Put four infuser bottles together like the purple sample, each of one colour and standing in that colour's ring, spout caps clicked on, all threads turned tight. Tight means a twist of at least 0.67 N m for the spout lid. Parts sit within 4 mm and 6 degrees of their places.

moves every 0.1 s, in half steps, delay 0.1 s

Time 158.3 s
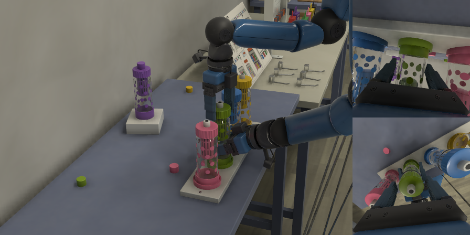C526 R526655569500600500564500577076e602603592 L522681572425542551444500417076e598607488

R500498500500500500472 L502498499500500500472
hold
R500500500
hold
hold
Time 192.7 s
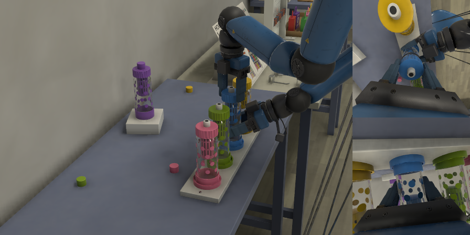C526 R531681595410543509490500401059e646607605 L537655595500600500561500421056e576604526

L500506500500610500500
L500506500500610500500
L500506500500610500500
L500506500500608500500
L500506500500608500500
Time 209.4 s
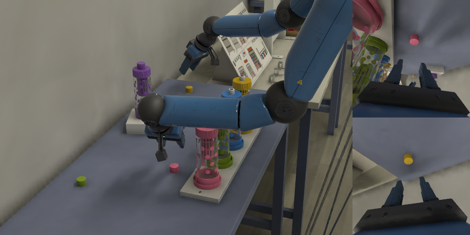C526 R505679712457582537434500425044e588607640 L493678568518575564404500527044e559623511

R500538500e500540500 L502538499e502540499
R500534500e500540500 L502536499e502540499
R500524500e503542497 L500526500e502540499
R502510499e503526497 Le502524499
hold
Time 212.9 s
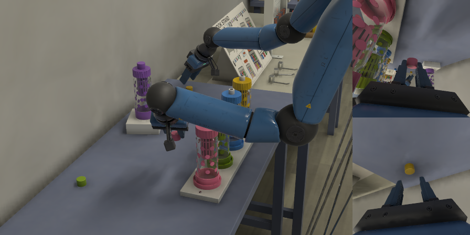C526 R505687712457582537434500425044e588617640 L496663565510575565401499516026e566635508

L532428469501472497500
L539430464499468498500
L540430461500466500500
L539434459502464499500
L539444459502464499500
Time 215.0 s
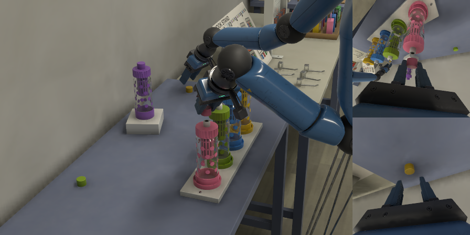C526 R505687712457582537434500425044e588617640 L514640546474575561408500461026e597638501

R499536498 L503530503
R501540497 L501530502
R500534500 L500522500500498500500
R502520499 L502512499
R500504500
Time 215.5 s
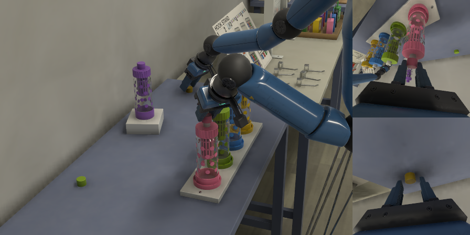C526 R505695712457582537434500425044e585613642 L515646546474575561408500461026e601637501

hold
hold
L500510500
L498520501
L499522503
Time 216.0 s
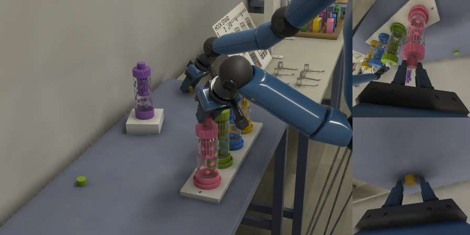C526 R505695712457582537434500425044e584613643 L515648547474575561408500461026e602637501

L499518503
L501520502
L499516503
L500504500
L499492498
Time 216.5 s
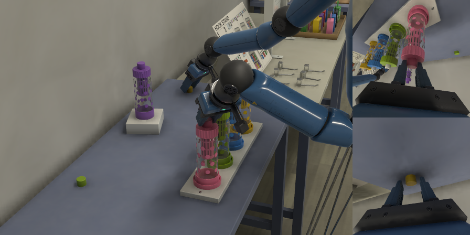C526 R505695712457582537434500425044e584613643 L515648547473574561408499461026e603637500

L499490498
hold
hold
hold
hold
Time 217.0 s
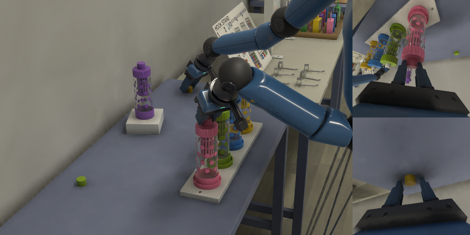C526 R505695712457582537434500425044e584613643 L515647547474575561408500461026e602637501

hold
hold
L497498499
hold
hold
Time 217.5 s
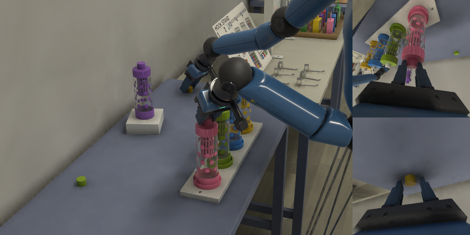C526 R505695712457582537434500425044e584613643 L514647546474575561408500461026e601637501

L502500499
hold
L500502500
L500506500
R500500500500500500473 L500506500500500500518
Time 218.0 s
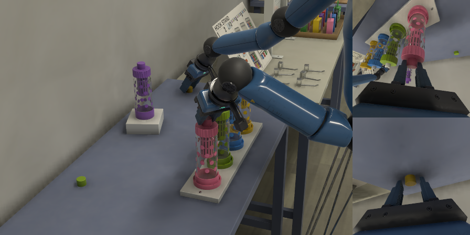C526 R505695712457582537434500425044e584613643 L514648546474575561408500461026e602637501

hold
hold
hold
hold
hold
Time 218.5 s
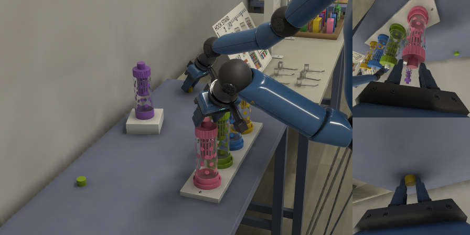C526 R505695712457582537434500425026e584612643 L514648546474575561408500461044e602637501

R500490500500500500490 L502484499
R500472500500500500490 L502456499
R502460488 L491442504500498500500
R504452468500496500500 L476446510500494500500
R506450443500492500500 L460470517500490500500
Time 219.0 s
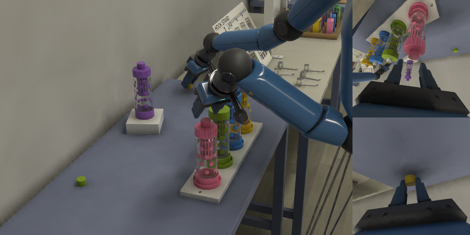C526 R505690711457582537434500425026e587616640 L514640547473575561408500460044e597638501

R511450419500488500500 L445504524500484500500
R513452405500486500500 L431530527500480500500
R517452403500486500500 L422544527500478500500
R522452404500486500500 L415550526500476500500
R524454405499486498500 L413552525500474500500
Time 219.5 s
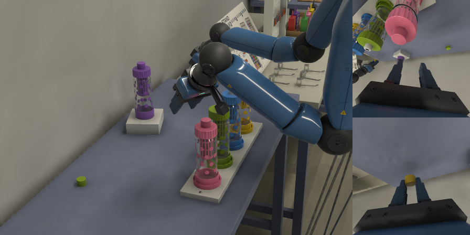C526 R509675687453582532444500417026e603631621 L495644554464575555417500445044e583638504

R527454406497486499500 L411552521501474502500
R529454407498486501500 L410552515501474502500
R534454407500484500500 L411552510500474500500
R539452409500484500500 L411554506498474501500
R540452411499486498500 L411554501499474503500
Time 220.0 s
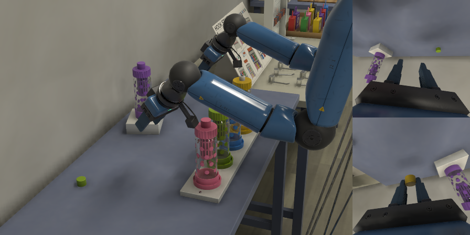C526 R517662662449582526455500411026e616636609 L470658559452575545433501426044e570636509

R543454414499486498500 L412554499501474502500
R549452416500484500500 L411554495500474500500
R551450417498484501500 L411552490500474500500
R552446419497486499500 L411552486499474503500
R555444420499486498500 L412554483498476501500
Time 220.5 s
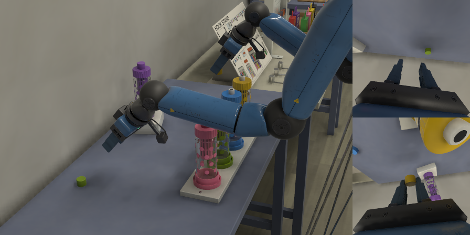C526 R531648638446582518468500405026e629638602 L446673558442575532452501412044e553630514

R557452425500486500500 L415552480500476500500
R554466433500488500500 L421548478500478500500
R546480445499490498500 L437542479498482501500
R526500469 L466522486498488501500
R507516491 L491508493
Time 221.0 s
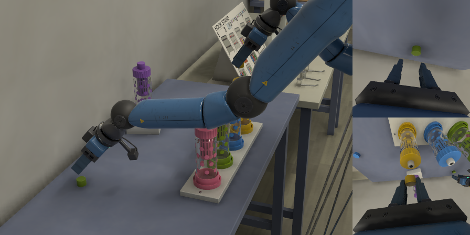C526 R545638621445582513478501402026e640638600 L425686554437575520469500405044e535618519

hold
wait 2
R500500500 L500500500
hold
hold
R501500502
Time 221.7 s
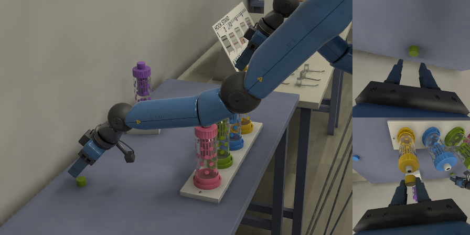C526 R545640620445583513478500402026e641638599 L425686553437575519471500404044e535618519

hold
hold
R502502499 L500502500
R502514499 L499518498
R499526498 L499534498
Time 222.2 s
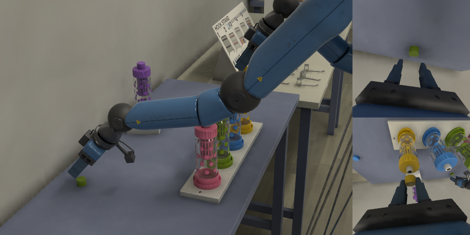C526 R545641621445583513478500402026e641638599 L425687553437575519471500404044e535618519

R499528498 L499540498
R500522500 L500534500
L502518499
R502502499
R502500499 L502500499
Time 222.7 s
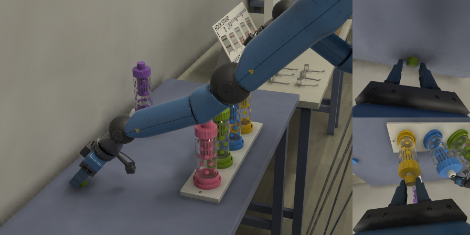C526 R545646620445583513478500402026e645637599 L425695553437575519471500404044e529613521

hold
R500502500 L500500500
R500510500
R498520501
R498522501
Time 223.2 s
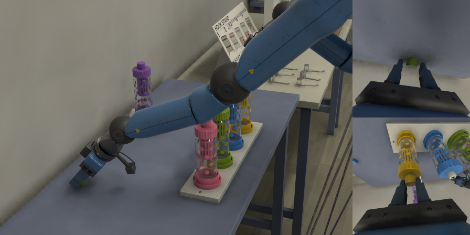C526 R545648620445583513478500402026e646637598 L425695553437575519471500404044e529612521

R498520501
R498522501
R499518503
R501506502
R501492502
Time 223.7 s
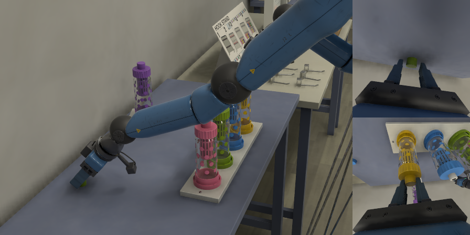C526 R545649620444582513478500402026e647637598 L425695553437575519471500404044e529612521

R500490500
R502492499
hold
hold
hold
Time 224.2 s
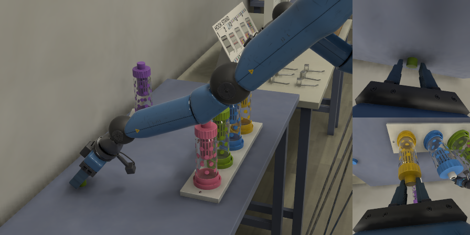C526 R545647620445583513478500402026e646637598 L425695553437575519471500404044e529613521

hold
hold
R500504500
R500506500500498500518 L500498500500500500473
R502504499
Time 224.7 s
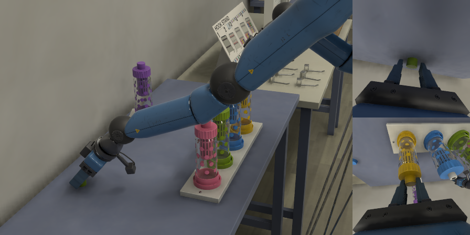C526 R545648621445583512479500402026e646637598 L425695553437575519471500404044e529612521

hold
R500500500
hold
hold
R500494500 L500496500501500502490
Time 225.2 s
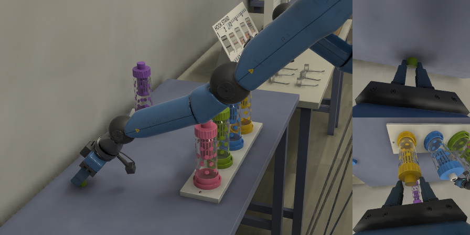C526 R545649621445583512479500402044e646637598 L425695553437575519471500404026e529612521

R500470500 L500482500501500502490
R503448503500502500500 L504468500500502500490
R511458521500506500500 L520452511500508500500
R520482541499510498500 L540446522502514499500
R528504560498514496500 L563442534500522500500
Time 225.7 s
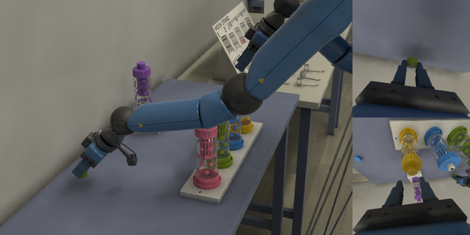C526 R547640625446583514475500403044e642637598 L429685555438575523465500406027e539621518

R531516572499518498500 L581440541500528500500
R530534574499520498500 L587442541500530500500
R526550576500520496500 L587442539500532500500
R521556578500520496500 L588442536502532499500
R515558581500520496500 L590444533502532499500
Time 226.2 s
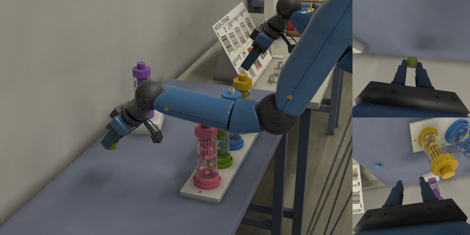C526 R554651646452585522458500409044e643637595 L452669565446575539441499419026e558632514

R511558582498520496500 L591444530500532500500
R510558583498520496500 L593442528500532500500
R505558583500522496500 L592442521501532497500
R501558582501522497500 L595444518501532497500
R495558580499520498500 L596454515500534500500
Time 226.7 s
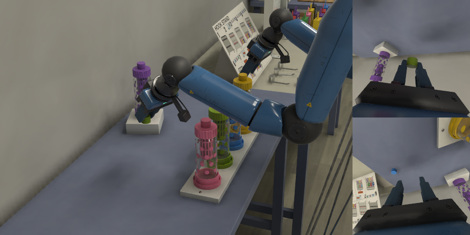C526 R556667668459587529442500419044e636638598 L478653572460575553420500440026e570636511

R491556580498520496500 L597464513500534500500
R485556581498520496500 L602466508499534498500
R482558580498520496500 L606464504499536498500
R479558579499520498500 L611464500502536499500
R476552571499518498500 L610464496502536499500
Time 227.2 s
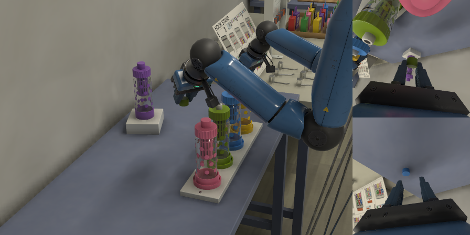C526 R552683690467588534427500431044e624637611 L507642573478575563405499468026e582638506

R483530542499510498500 L607468491499536498500
R495510513 L597478488499532498500
R500500500 L560496492501520497500
L521512498
L502514499
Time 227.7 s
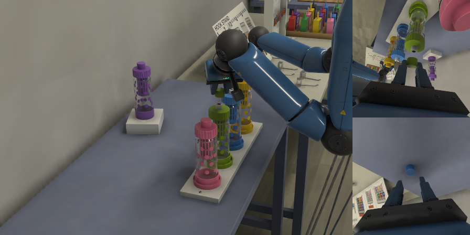C526 R551687696470589535425500434044e620636615 L526639571493575566401500490026e590638502

hold
hold
hold
hold
hold
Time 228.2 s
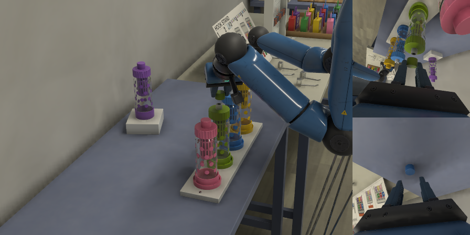C526 R550687696470589535425500434044e620636615 L526640571494575566401500490026e590638502

hold
L501500502
hold
hold
hold
R499518498 L498512501
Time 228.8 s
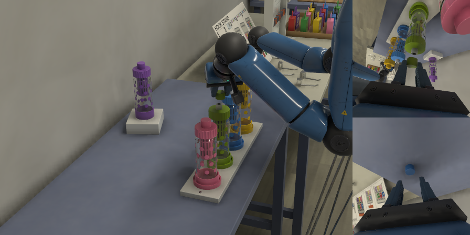C526 R550687696470589535425500434044e620636615 L526640571493575566401500490026e590638502

R499538498 L494526502
R501542497 L496528502
R500534500 L498522501
R500518500 L500512500
R500504500
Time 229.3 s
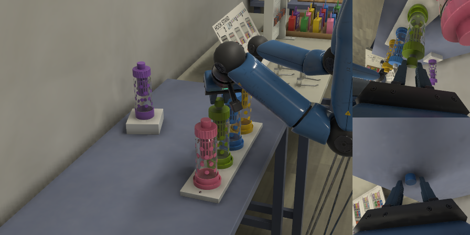C526 R550696696470589535425500434044e620636615 L525646572494575566401500490026e593638501

hold
hold
L500510500
L501522502
L501522502
L501518502
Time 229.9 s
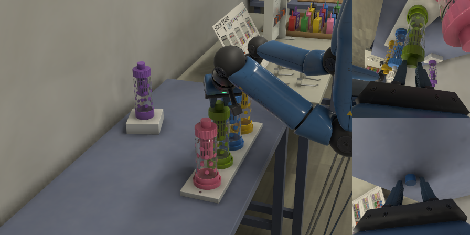C526 R550695696470589535425500434044e620636615 L525648572493574566401500490026e594638500

L501520502
L501516502497500499500
L499504498
L498492496
L499490498
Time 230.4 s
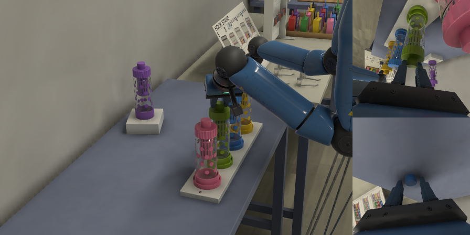C526 R550696696470589535425500434044e620636615 L525648572493575566401500490026e594638500

hold
hold
hold
hold
hold
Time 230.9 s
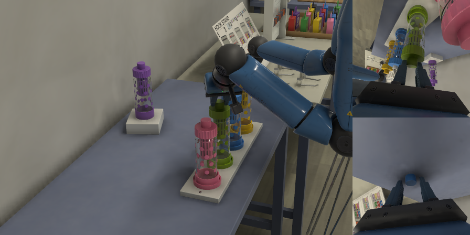C526 R550695696470589535425500434044e620636615 L526647572493575566401500490026e593638500

L500504500
R502500499500500500473 L500508500500500500518
hold
hold
hold
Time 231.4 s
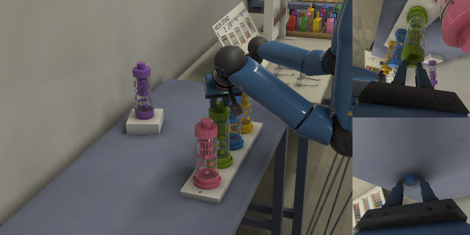C526 R550696696470589535425500434037e620636615 L525648572493575566401500490026e594638500

hold
hold
R500496500500500500490 L500496500
R500482500500500500490 L500472500
R498466496 L498446501500498500500
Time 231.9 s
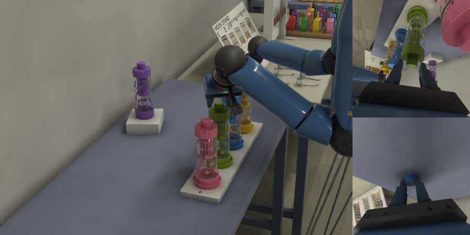C526 R550694696470589535425500434026e620636615 L525645572493575566401500490044e593638501

R490456482500496500500 L485444505498488501500
R480450465500490500500 L472456510497478499500
R472448445500484500500 L462482512497470497500
R465450428500480500500 L458508514496466500500
R464450422500478500500 L460526513496466500500
